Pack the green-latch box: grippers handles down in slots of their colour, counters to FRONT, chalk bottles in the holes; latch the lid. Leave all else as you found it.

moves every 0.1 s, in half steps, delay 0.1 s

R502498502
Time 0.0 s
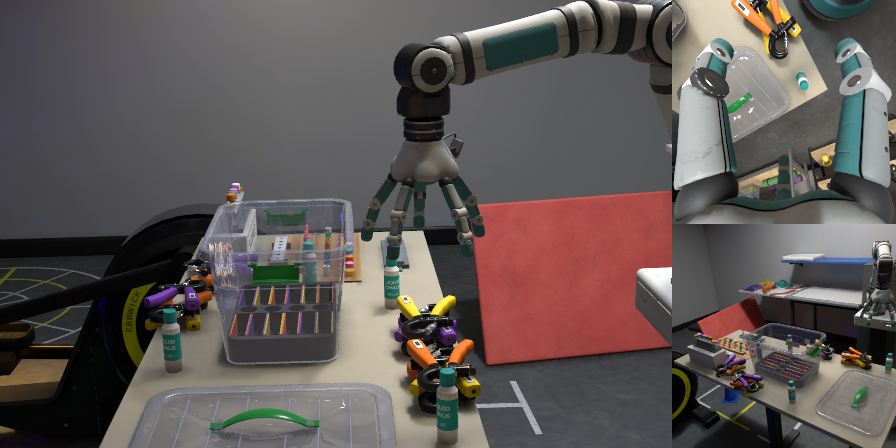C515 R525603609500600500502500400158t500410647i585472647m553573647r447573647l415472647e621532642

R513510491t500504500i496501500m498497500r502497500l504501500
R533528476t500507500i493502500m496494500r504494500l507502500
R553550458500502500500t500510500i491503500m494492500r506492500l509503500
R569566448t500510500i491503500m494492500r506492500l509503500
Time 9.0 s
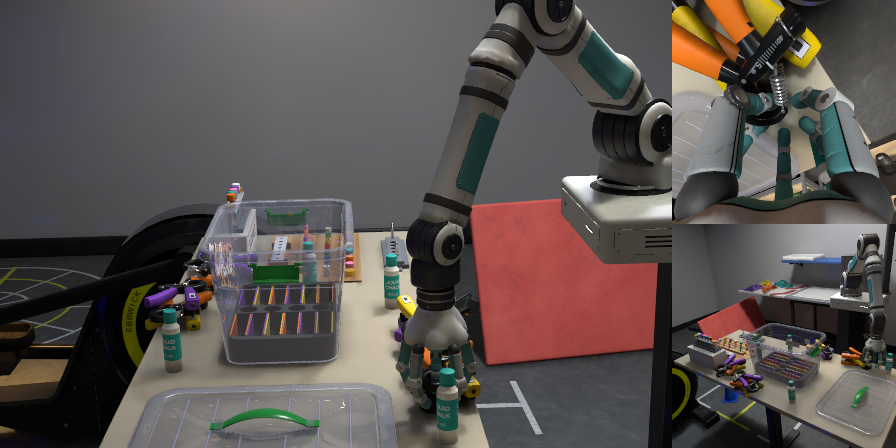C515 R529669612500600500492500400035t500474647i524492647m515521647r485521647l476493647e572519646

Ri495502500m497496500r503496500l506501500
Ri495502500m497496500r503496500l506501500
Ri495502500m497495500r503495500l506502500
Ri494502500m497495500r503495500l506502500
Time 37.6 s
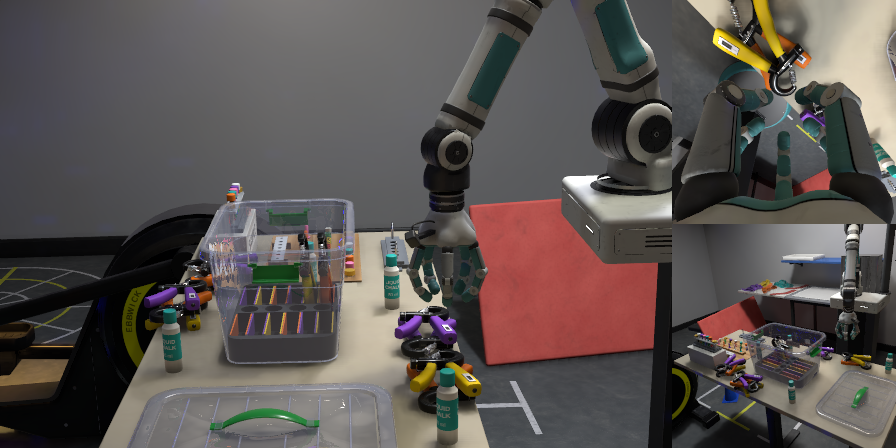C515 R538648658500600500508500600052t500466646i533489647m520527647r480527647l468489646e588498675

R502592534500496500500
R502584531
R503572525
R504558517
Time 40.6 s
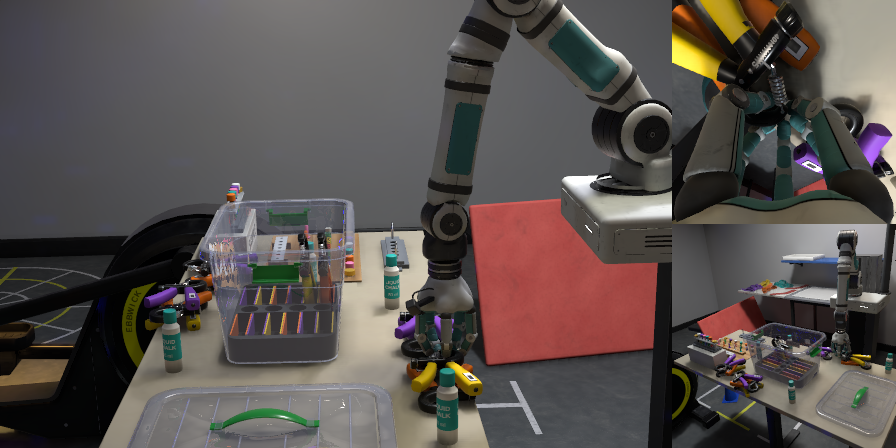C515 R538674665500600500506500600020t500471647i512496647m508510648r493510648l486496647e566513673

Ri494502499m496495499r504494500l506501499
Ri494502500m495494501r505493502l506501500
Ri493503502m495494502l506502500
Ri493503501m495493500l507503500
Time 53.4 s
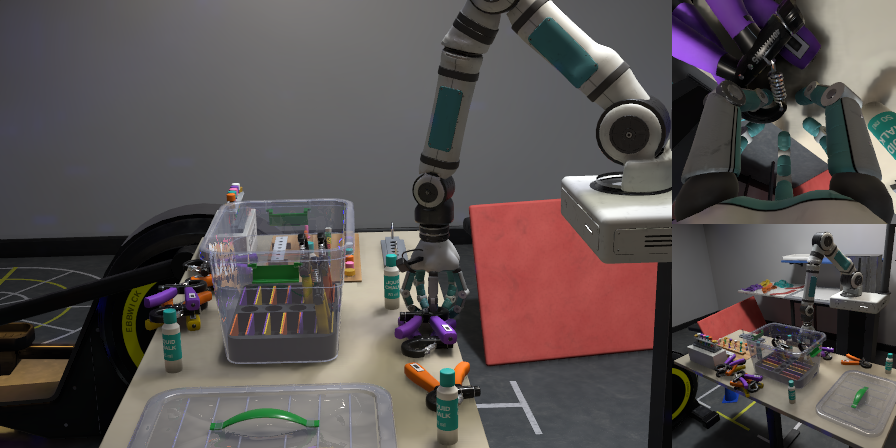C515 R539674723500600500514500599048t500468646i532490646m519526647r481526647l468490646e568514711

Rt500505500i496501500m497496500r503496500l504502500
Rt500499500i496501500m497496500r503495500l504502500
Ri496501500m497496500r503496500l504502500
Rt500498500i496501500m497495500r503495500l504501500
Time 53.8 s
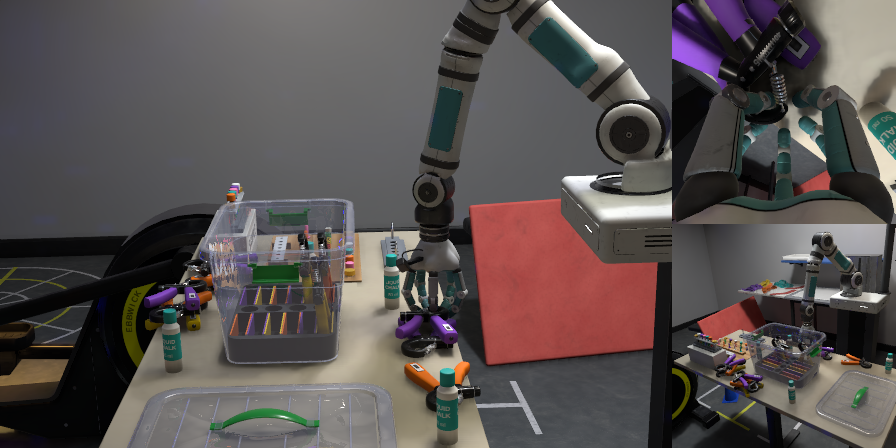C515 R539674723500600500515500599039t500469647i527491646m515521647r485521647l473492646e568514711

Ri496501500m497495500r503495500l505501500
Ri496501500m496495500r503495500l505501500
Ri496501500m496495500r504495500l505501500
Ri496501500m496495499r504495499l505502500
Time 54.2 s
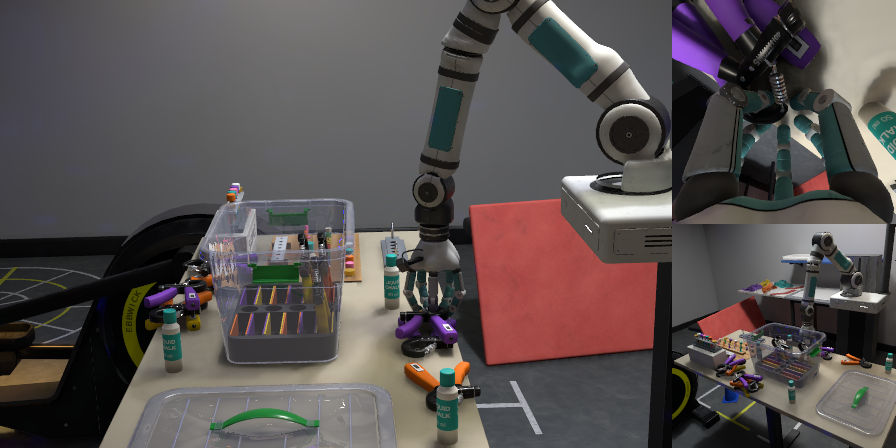C515 R539674723500600500515500599031t500469647i523493646m511516647r488516647l479493647e568514711

Ri496502500m496495499r504495499l505502500
Ri496502500m496495500r503495500l505502500
Ri495502500m497496500r503496500l505502500
Ri495501500m497496500r503496500l505502500
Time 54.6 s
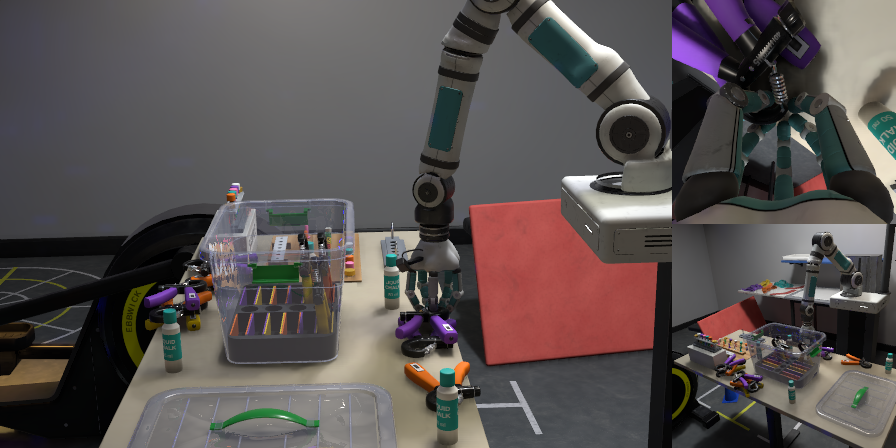C515 R539674723500600500515500599022t500469647i518494647m507510647r492510647l484495647e568514711

Ri495501500m496495500r504496500l505502500
Ri495501500m496495501r504496500l506502500
Ri495502500m495494501r505494501l506502499
Ri494502500l507502499
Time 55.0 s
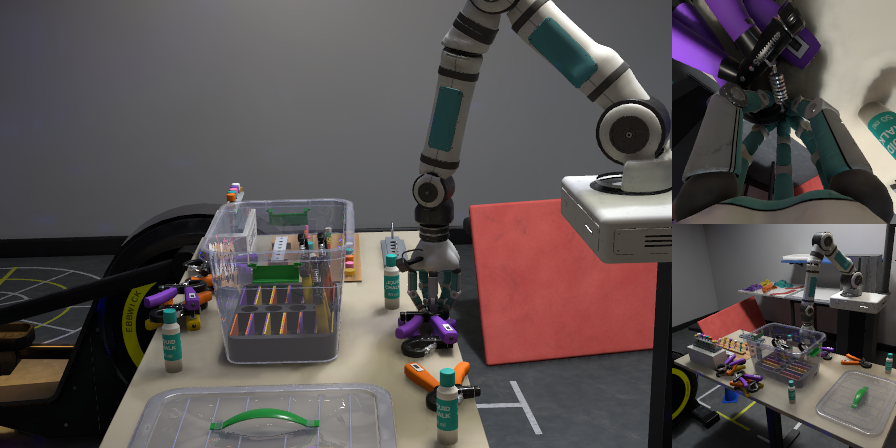C515 R539674723500600500515500599018t500469647i513495648m506507651r494508650l489496648e568514711

Ri494503499l508503501
Ri492503500
Rt500502500i491504500m495495497r505494497l508504499
Rt500505499i493504495m492491495r508490495l510505494
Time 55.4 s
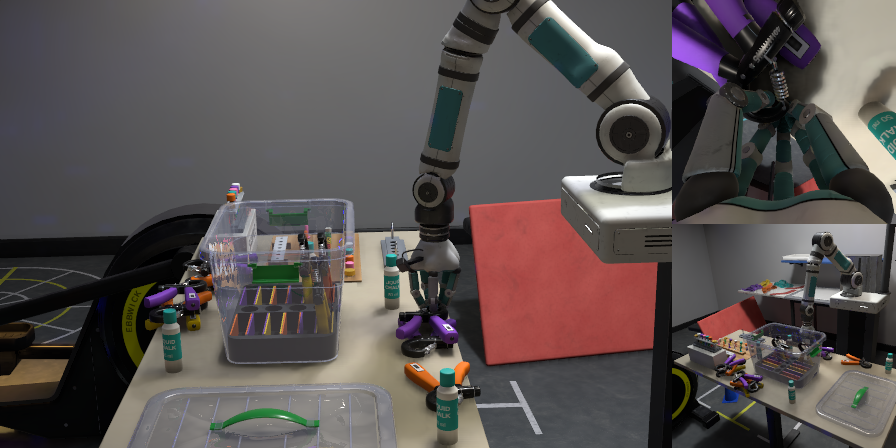C515 R539674723500600500515500599017t500469647i509495651m506507651r494508651l493495651e568514711

Ri493504493l509505494
R502494500m492490494
R500478498t500504499m492490494r508490494l505505497
R501458494
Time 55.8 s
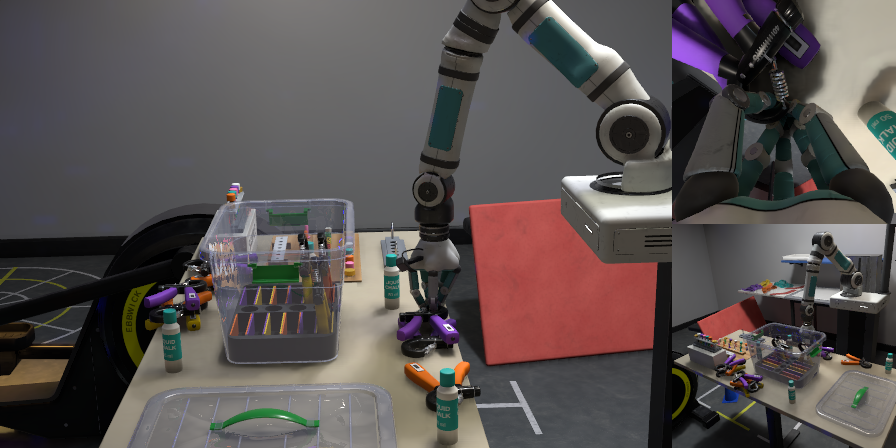C515 R539672723500600500515500599015t500471647i511495648m506506651r494507651l498496649e569513710

R501446490
R501440488
R500438484
R501434478
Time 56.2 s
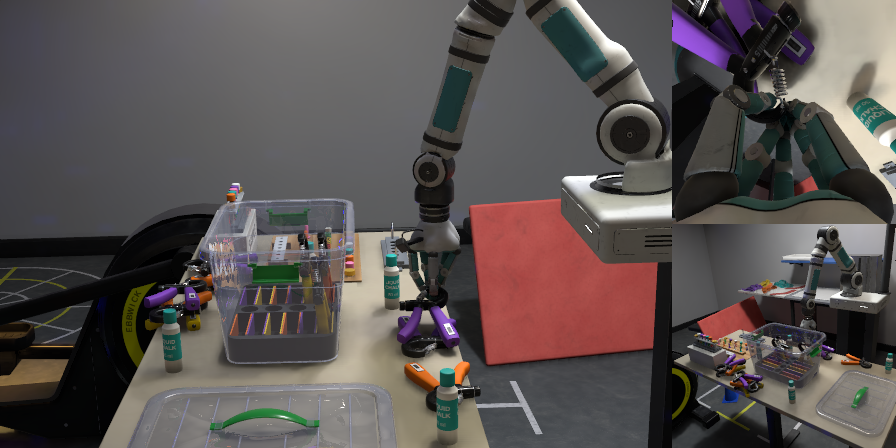C515 R538658719500600500515500599014t500472647i511495648m506506651r494507651l499496648e578504705

R500430470
R499428460i491505495
R498430449
R499434441
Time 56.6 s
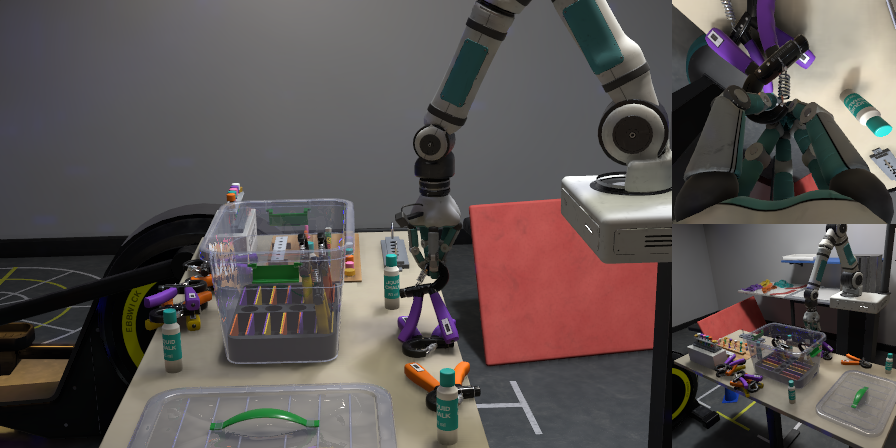C515 R538643710500600500515500599014t500472647i511495648m506506651r494506651l499496648e591496697

R498434435
R497432439
R493414461498494500500
R485394488498490502500
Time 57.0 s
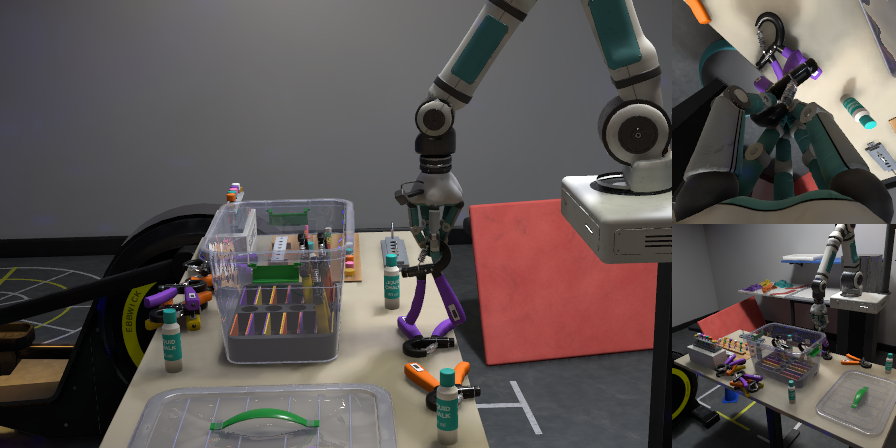C515 R537627699500600500512500599014t500472647i511495648m506506651r494507651l499496648e605491690

R473382509498482504500
R464382518500474504500r508490494
R457382523500470504500
R455384523500470504500
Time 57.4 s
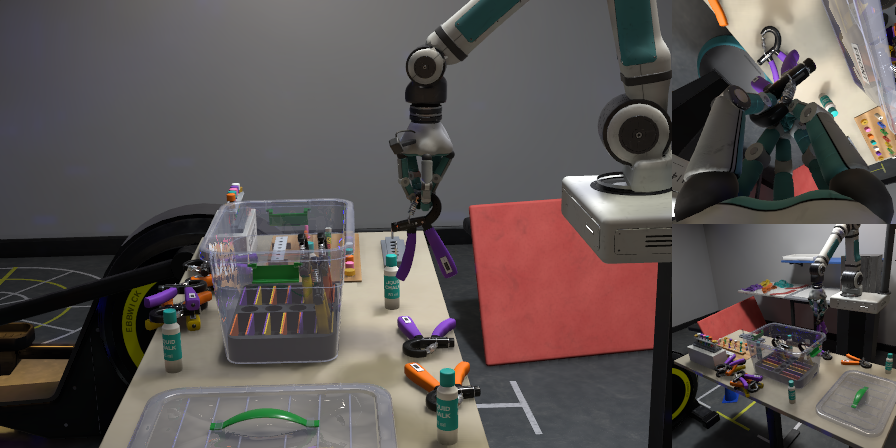C515 R530605702497600500496500600014t500473647i511495648m506506651r494506651l499496648e618489688

R451386526501466506500
R442392529503460506500
R427408536503450508500
R414426542505442511500
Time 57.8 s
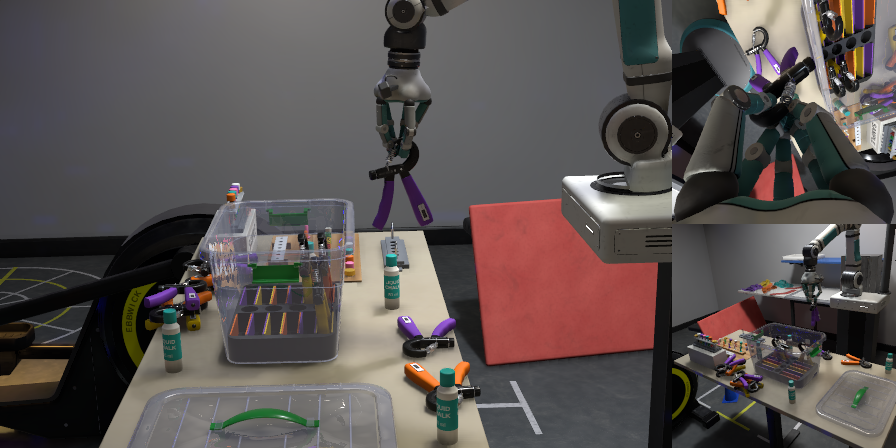C515 R514580709491600500461497592014t500473647i511495648m506506651r494506651l499496648e617489689

R404450547507434511500
R397472550509430513500
R393494552510428513500
R395508552512428514500
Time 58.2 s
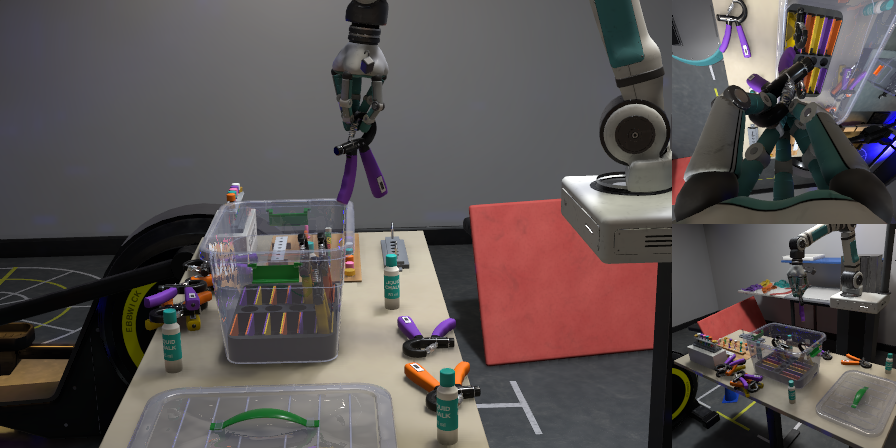C515 R495575718484599499426488566014t500473647i511495648m506506651r494507651l499496648e601493693

R395522550514428516500
R397532550516428516500
R404544549518432514500
R410550544516440514500
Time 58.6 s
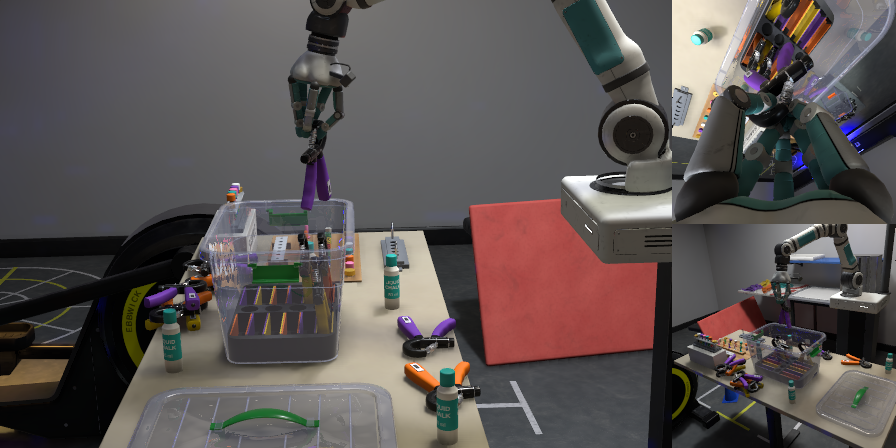C515 R472582728475597499405475518014t500473646i511495648m506506651r494507651l499496648e583501700

R429546534515452512500
R453534525511466509500
R478516512505482505500
hold
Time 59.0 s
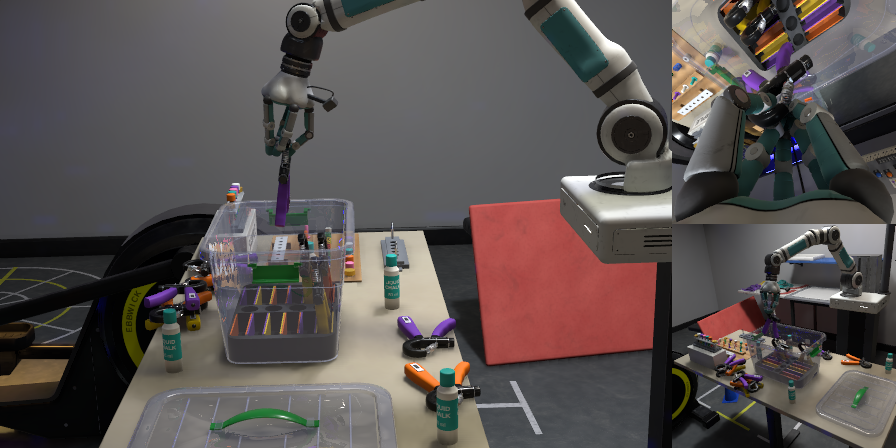C515 R460590734470595499405470490014t500473646i511495648m506506651r494507651l499496648e574507704

R504498498
hold
R502502500
R500516502499502492500
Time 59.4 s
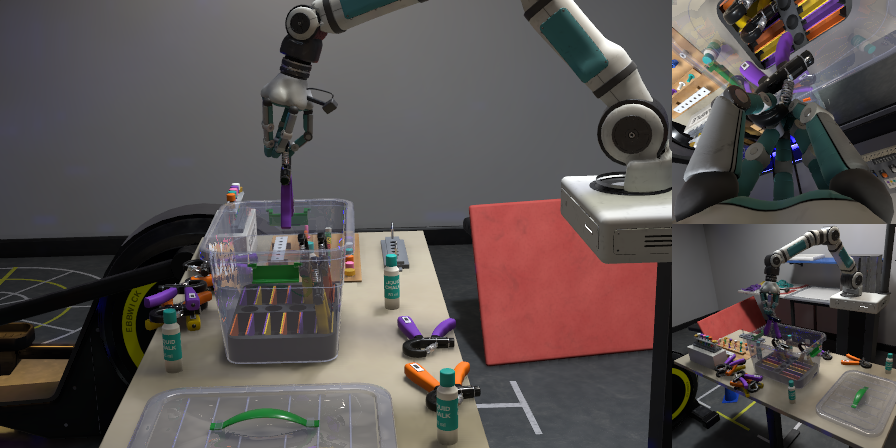C515 R460591734470595499405470491014t500473646i511495648m506506651r494507651l499496648e574507704

R498536504496504483500
R496560503496504481500
R498576504498504484500
R502582500
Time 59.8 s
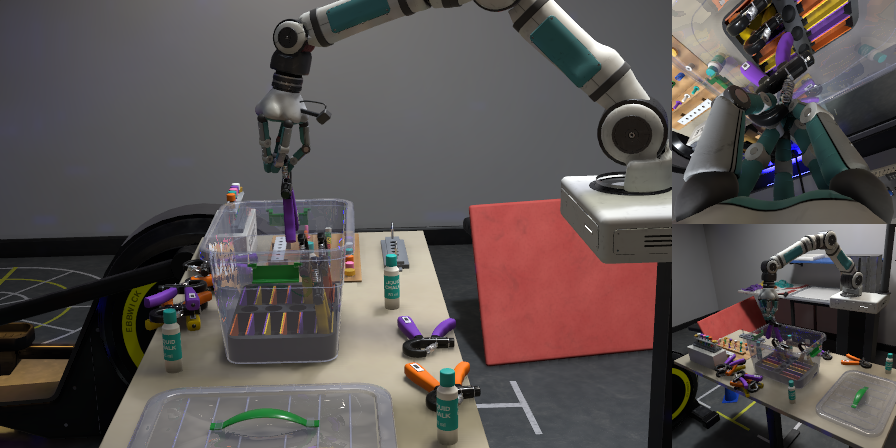C515 R459605734482598498402482494014t500473646i511495648m506506651r494507651l499496648e565515706

R504582500
R506576501498500500500
R506568501
R506556501500500500500
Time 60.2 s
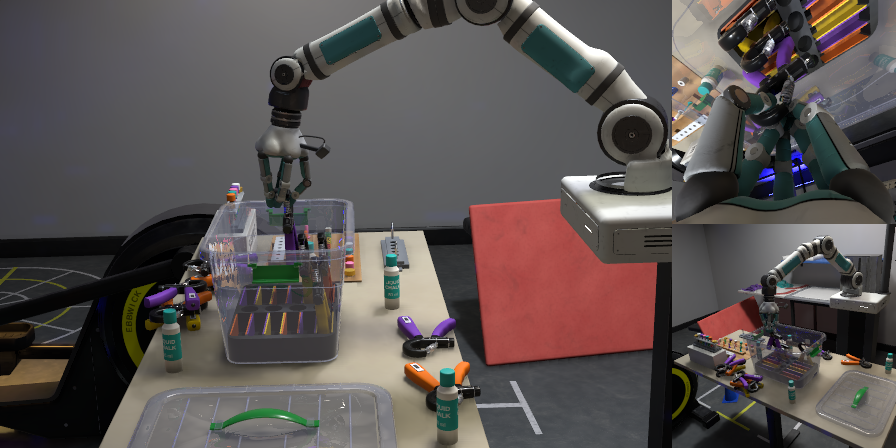C515 R460620734483598497402482494014t500473646i511495648m506506651r494507651l499496648e561520708

R506546499
R504534500
R504528500
R504522500
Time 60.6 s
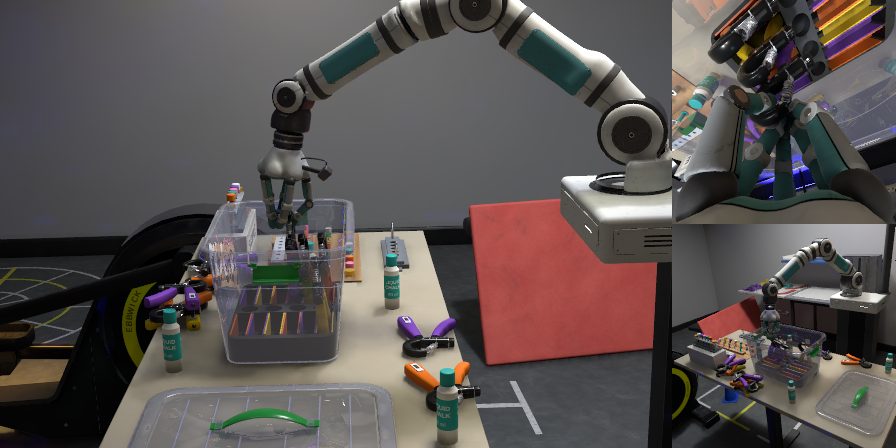C515 R460629734483598497402482494014t500473646i511495648m506506651r494507651l499496648e559522708

R502520500
R502520500
R502520500
hold
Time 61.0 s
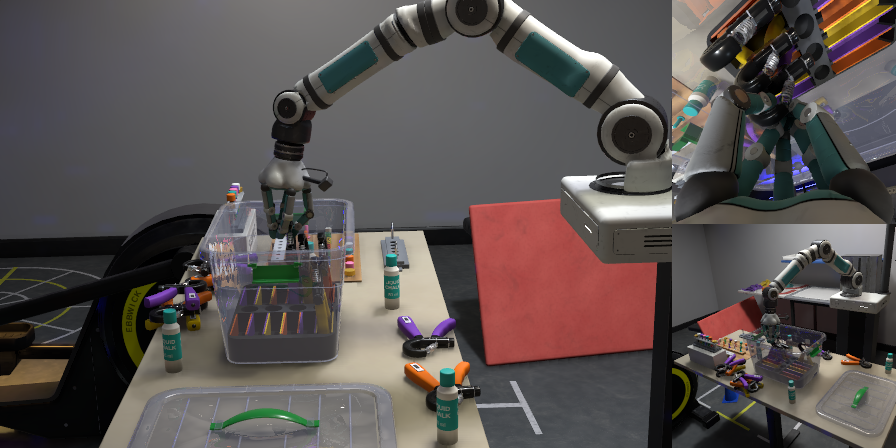C515 R461634734483598497402482494014t500473646i511495648m506506651r494507651l499496648e558524709

R502500500
hold
hold
hold
R502498500r508491495
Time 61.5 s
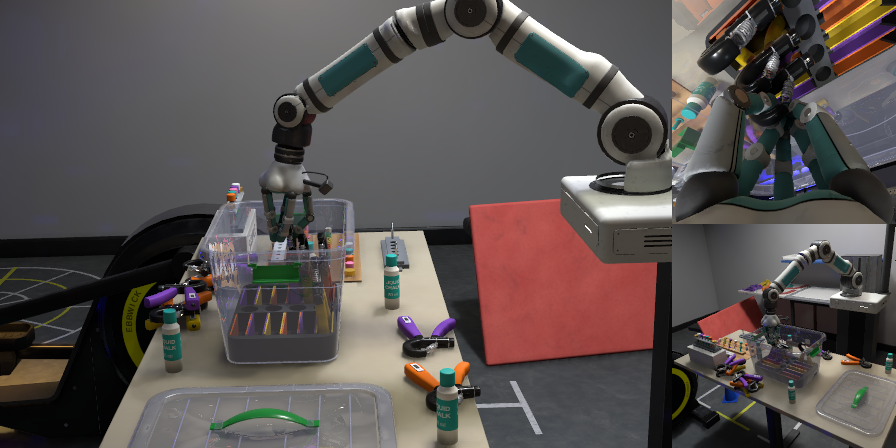C515 R461634734483598497402482494014t500473646i511495648m506506651r494507651l499496648e557524709

Rt500500499i498502497m496498498r503497498l496502501
Rt500496500i512498499m506511499r493511499l481497502
Rt500494500i520495499m513520498r488519496l470494499
Rt500495500i520494499m513519497r486520497l469493498
Rt500497500i513496500m510515497r490514497l471492495
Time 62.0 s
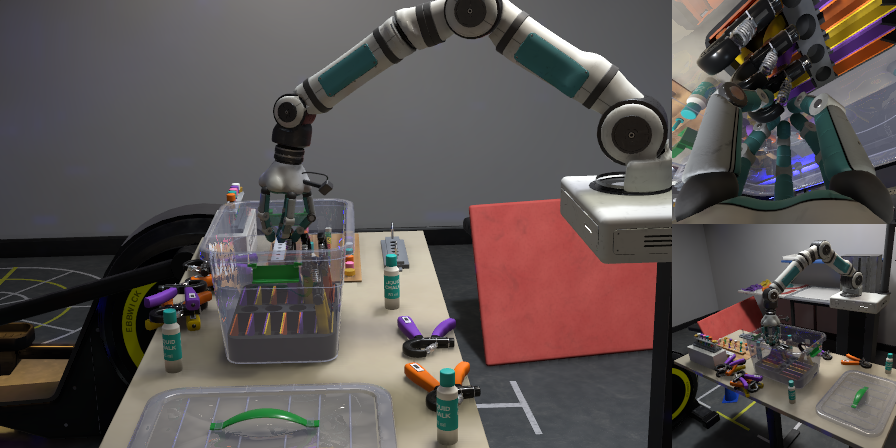C515 R461634734483598497402482494040t500465647i526492647m515520649r485520648l477493648e557524709

Rl482494495
Rt500501500l495498499
Rt500501500l503500502
R502498502
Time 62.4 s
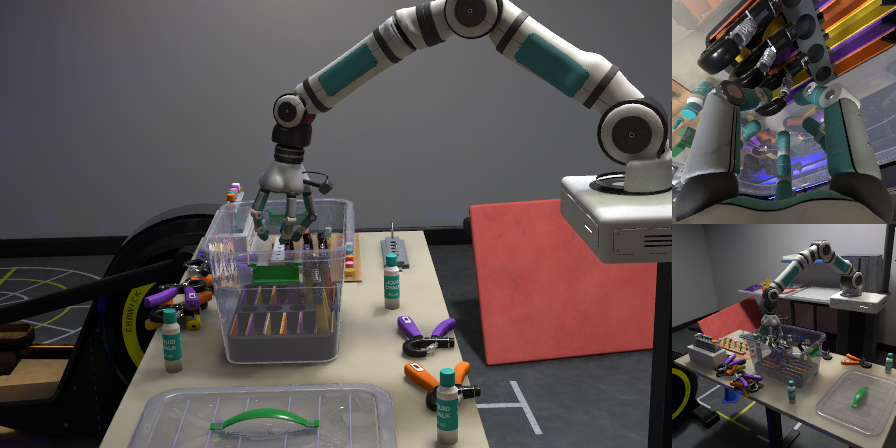C515 R461634734483598497402482494052t500466647i532490647m520528647r480527647l464488646e557524709

Rl504501501
R502498502
hold
R502498502
hold
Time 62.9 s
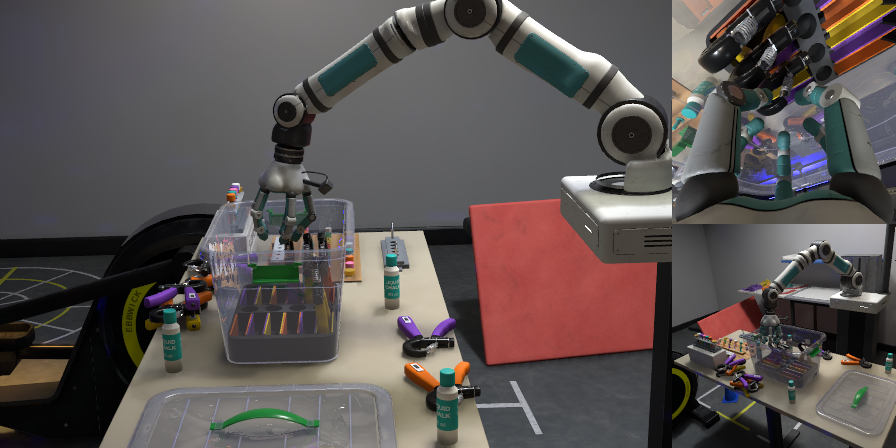C515 R460634735483598497402482494052t500466647i532490647m520528647r480527647l467489647e557525709

R504498502
R504500502
R502498502
R502498502
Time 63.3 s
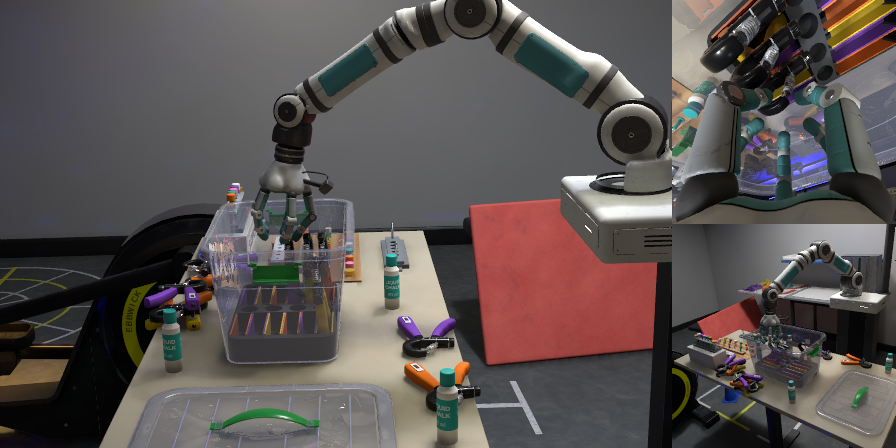C515 R461634735483598497402482494052t500466647i532490647m520528647r480527647l467489647e557525709

R502498502
hold
hold
R502498500
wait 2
R504474497
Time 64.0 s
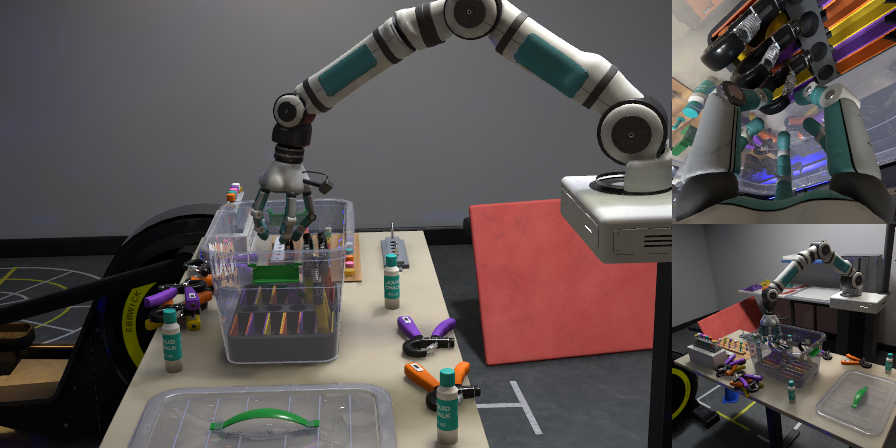C515 R460634736483598497402482494052t500466647i532490647m520528647r480527647l467489647e557525709

R509452489500496500500
R527444461500486500500
R547452429502474498500
R560458406502466498500
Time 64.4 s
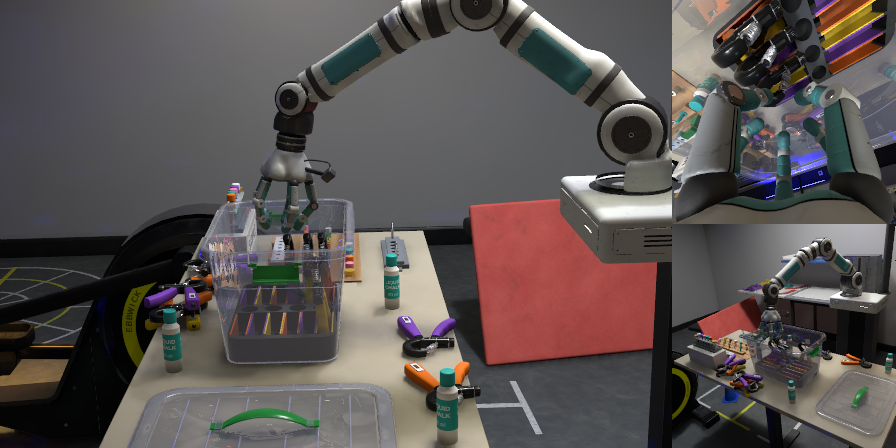C515 R466625728483599496403483484052t500466647i532490647m520528647r480527647l467489647e564516705

R564464399500464498500
R567466397500462496500
R565466397500462496500
R565466397500462498500
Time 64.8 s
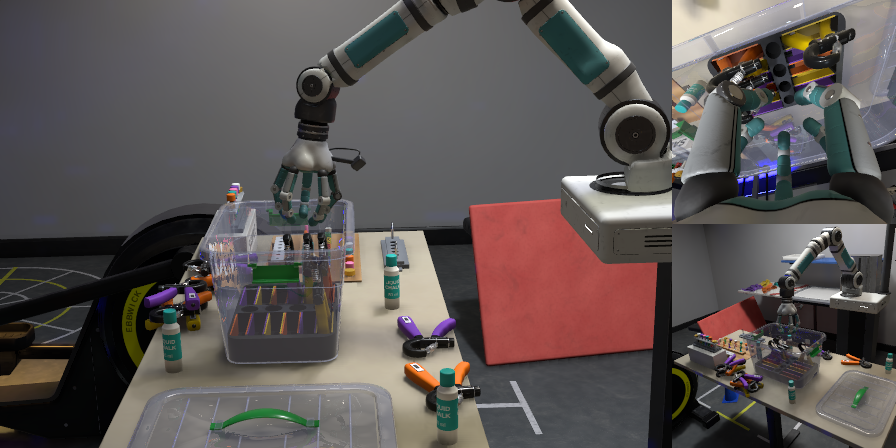C515 R478618709486599493409484461052t500466647i532490647m520528647r480527647l467489646e576505695

R567468397498462498500
R567472397498462498500
R567478397498462498500
R567490395498462500500
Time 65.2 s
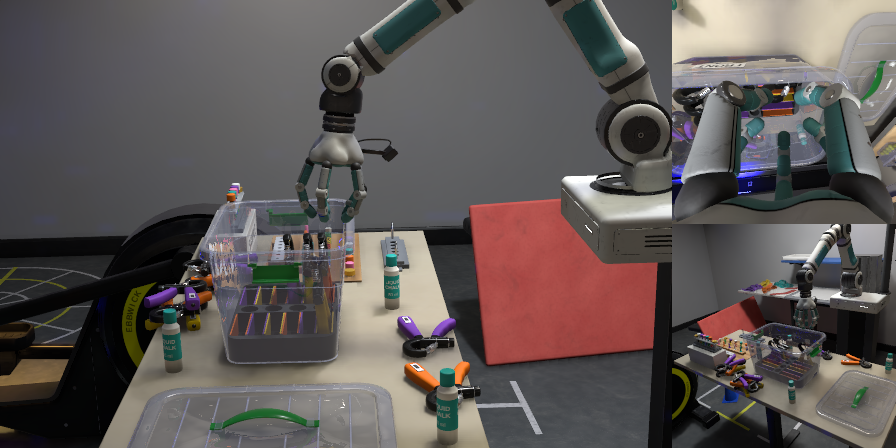C515 R492612686489599490423485437052t500466647i532490647m520528647r480527647l467489646e588497688

R567502395498462500500
R567514397498462500500
R566524399496462500500
R564534401496462502500
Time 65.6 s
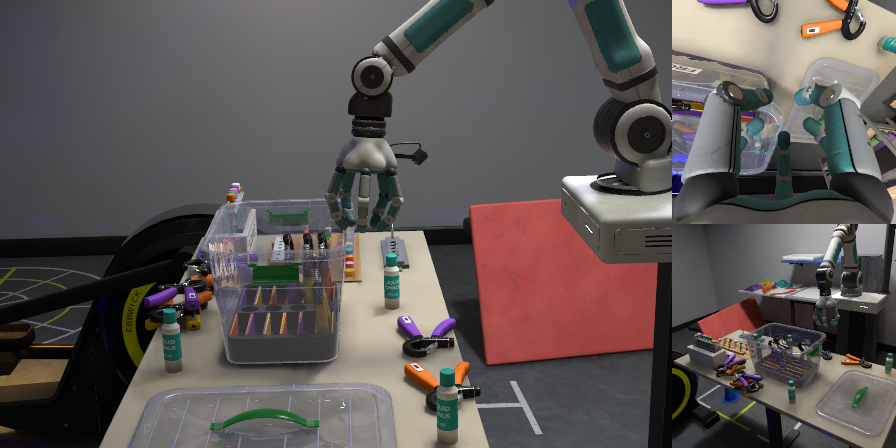C515 R508614661492599486447484417052t500466647i532490647m520528647r480527647l467489646e595494683

R564544405496464502500
R562552407496466502500
R559558410498466502500
R557560412498468502500
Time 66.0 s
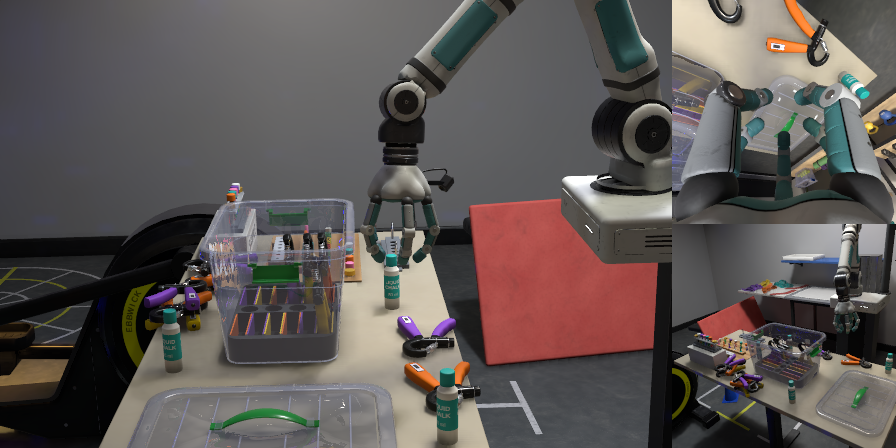C515 R520624643495598483468483407052t500466647i532490647m520528647r480527647l467489646e595495676

R554556420496470502500
R544544437496476502500
R532532455496484502500
R517516478498492500500
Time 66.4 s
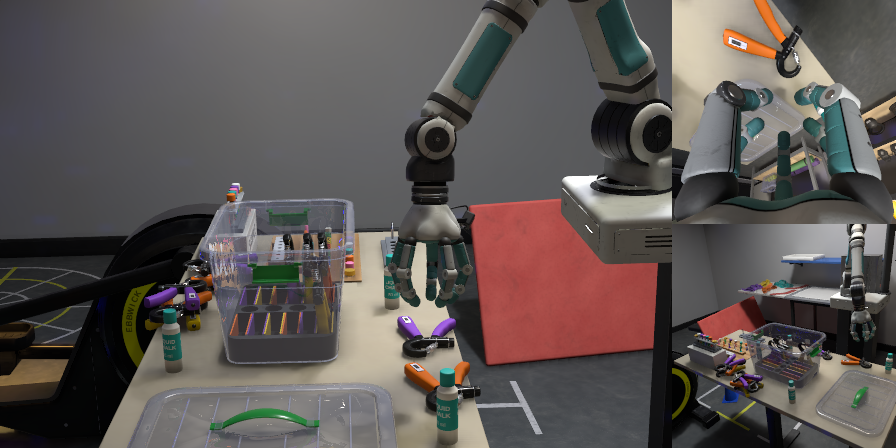C515 R530636626497598481488481403052t500466647i532490647m520528647r480527647l467489646e592498669

R507504495498496500500
hold
hold
R503522492500498500500
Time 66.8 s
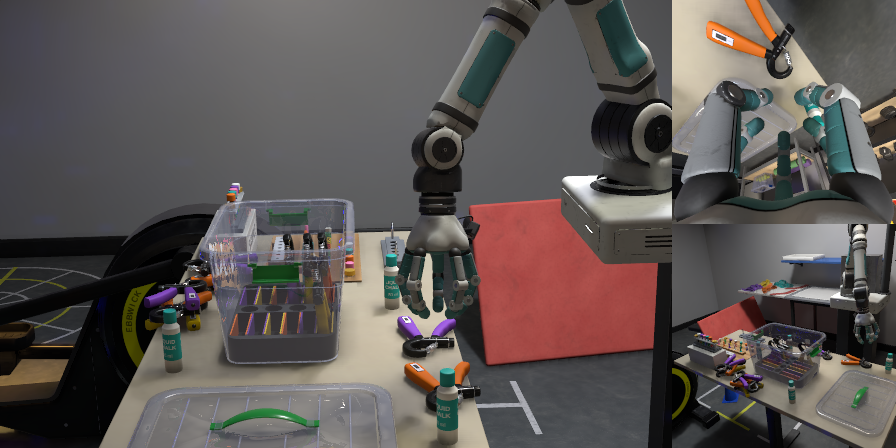C515 R531637625498598480490480402052t500466647i532490647m520528647r480527647l467489646e591498669

R504548482500496500500
R507572475500492500500
R508584471500490500500
R510590471500490500500
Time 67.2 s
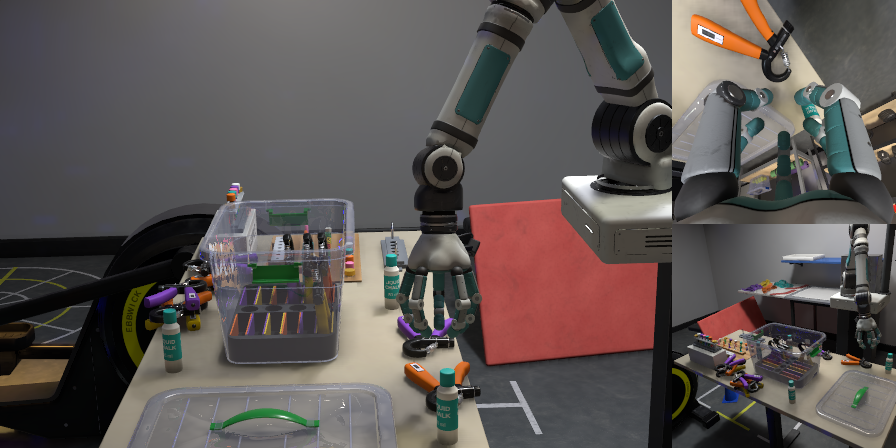C515 R532648620499598481494481402052t500466647i532490647m520528647r480527647l467489646e582505661

R507588473498490502500
R506578481
R505564489500496500500
R504550497500498500500
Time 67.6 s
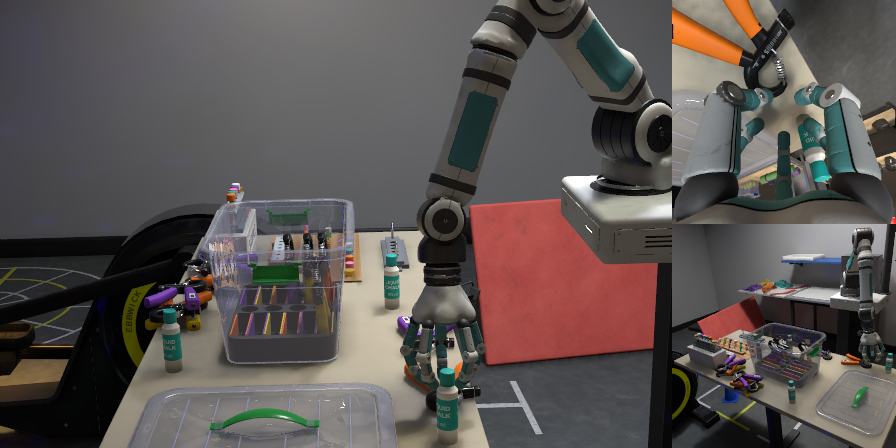C515 R533667615500598480500480402052t500466647i532490647m520528647r480527647l467489646e572516652

R502538500
R502522502
hold
hold
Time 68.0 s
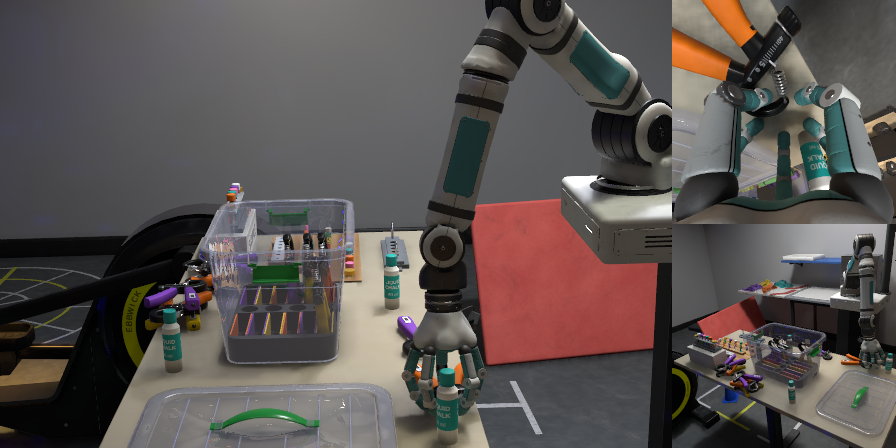C515 R533674615500598480500480402052t500466647i532490647m520528647r480527647l467489646e569520650

hold
R520498504502490500500
R537498507504478500500
R549498508506466503500
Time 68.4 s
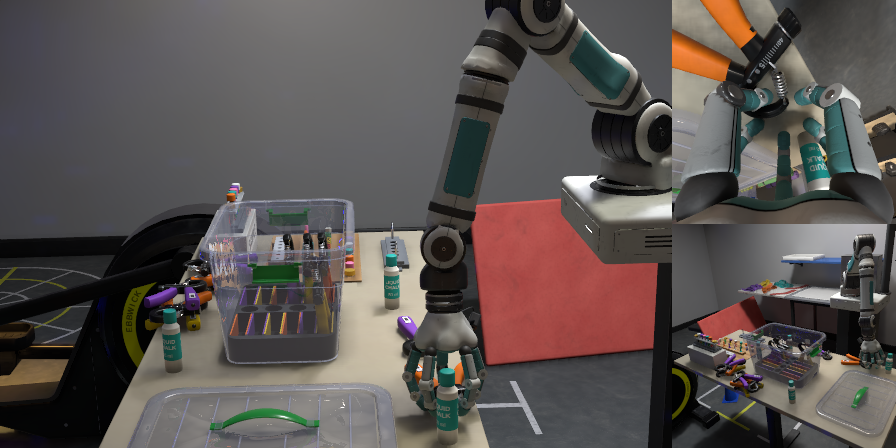C515 R537674615502598482508482402052t500466647i532490647m520528647r480527647l467489647e570519650

R555500511508458503500
R562502520510448503500
R566502524512440503500
R560502523510446503500
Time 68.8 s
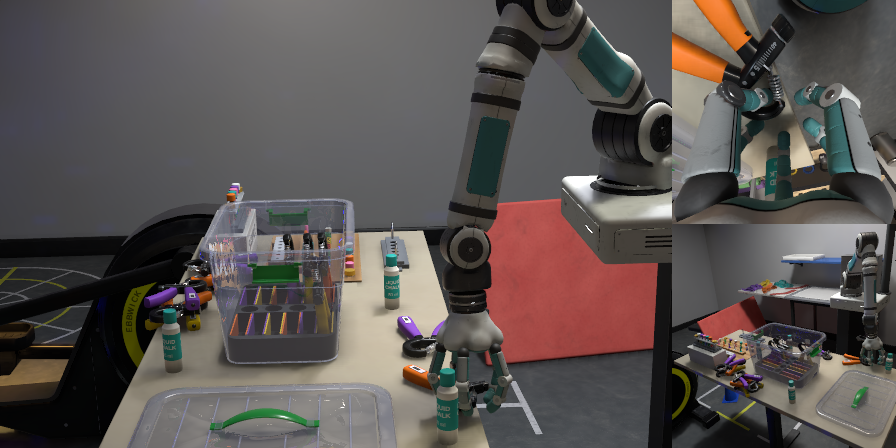C515 R550674619504599490544489411052t500466647i532490647m520528647r480527647l467489647e575516647

R550502516507456505500
R537504507505468505500
R529508497506478503500
R517514496504488500500
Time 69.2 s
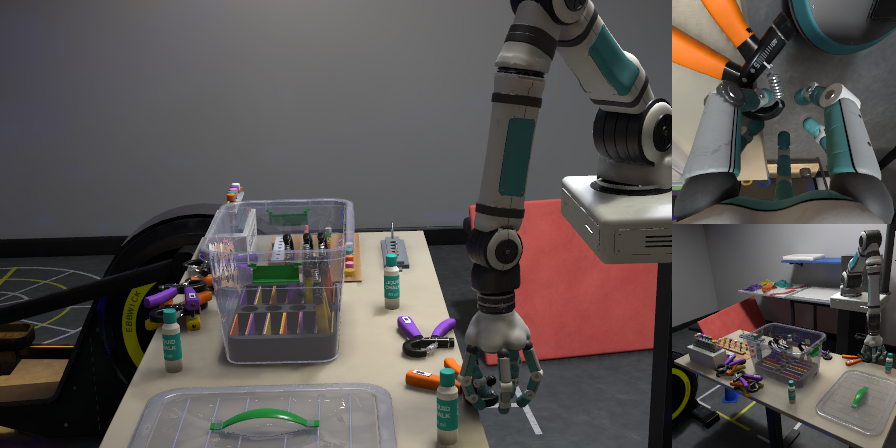C515 R557675621503600495564494424052t500466647i532490647m520528647r480527647l467489647e578516644

R504518498
R500512500
hold
hold
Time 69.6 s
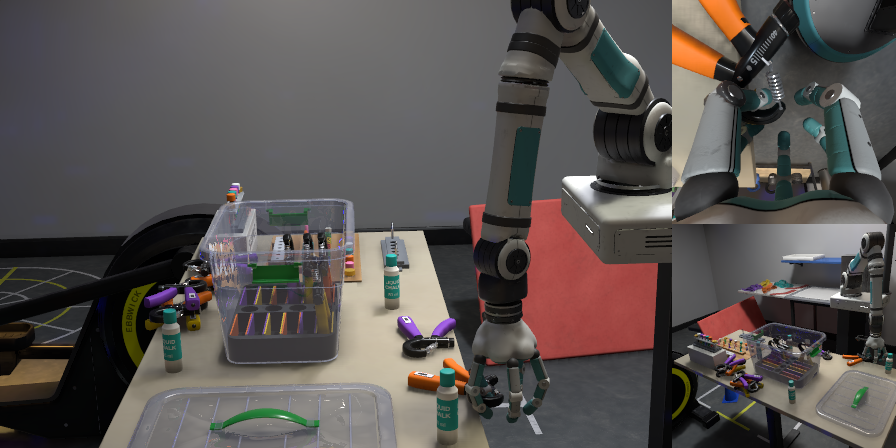C515 R558679620503600496567495426052t500466647i532490647m520528647r480527647l467489647e577518642

hold
Rt500504500i496501500m498496500r503497500l503501500
Rt500506500i495502500m497495500r503495500l505502500
Rt500506500i495502500m497495500r503495500
Rt500501500i495502500m496495500r503495500l505502500
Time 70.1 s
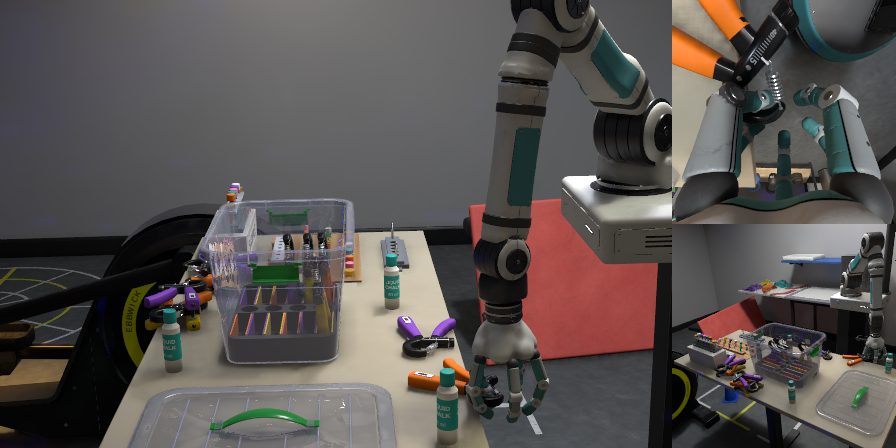C515 R558678620503600496567495426043t500471647i528491647m517524647r483523647l471491647e577518642

Ri495502500m496495500r504495500l505501500
Ri494501500m496495500r504495500l505501500
Ri494501500m496495500r504495500l505501500
Ri494502500m496495500r504495500l505502500
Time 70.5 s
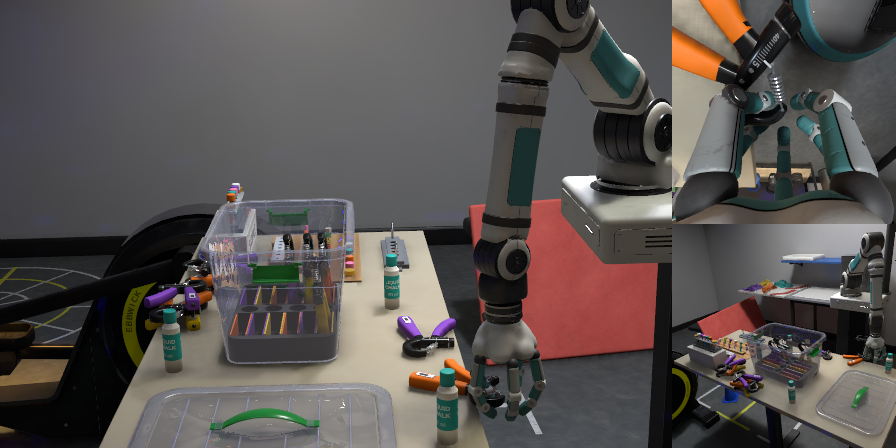C515 R558678620503600496567495426035t500470647i522493647m514519647r486519647l476492647e577518642

Ri494502500m496495500r504495500l505502500
Ri494502499m496494499r504495499l505502499
Ri494502499m496494499r504495499l505502500
Ri494502500m496495500r504495500l505502500
